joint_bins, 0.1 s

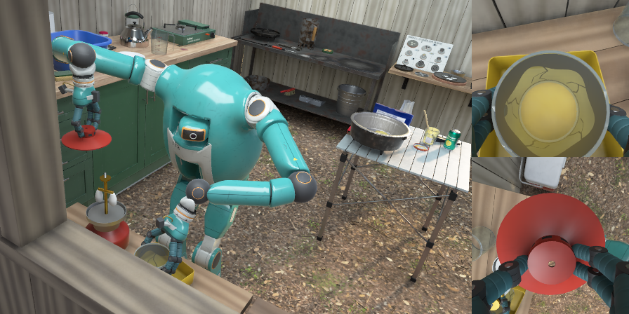R joints 111 69 -66 106 109 -102 -132, 443 -184 321, -1 -1 -100, -95 -30 1, 45, tips 0 -31 145, 12 31 146, -12 31 146. L joints 62 64 -54 111 -133 60 -43, 566 198 79, 56 -19 -81, -31 -95 1, 97, tips 0 58 146, 12 -56 147, -12 -56 147. Torso joints 446. Base. Camera 1249 728 912, -79 -38 -48, -49 86 13

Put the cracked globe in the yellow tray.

128 128 128 128 128 128 128 61 128 128 128 128 128 128 128 128 128 128 128 128 128 128 128 128 210 128 130 128 128 125 128 128 125 128 128 128 128 128
